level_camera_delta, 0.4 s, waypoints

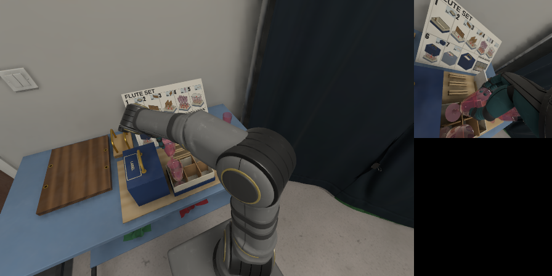R -149 450 430, 0 100 0, 35 0 94, 39, tips 13 14 105, 18 64 105, 3 67 105. Base. Camera 1512, 0 71 71, 100 0 0

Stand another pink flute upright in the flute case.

R495506501501500499486t501512498i499492499m501495499 B500500500
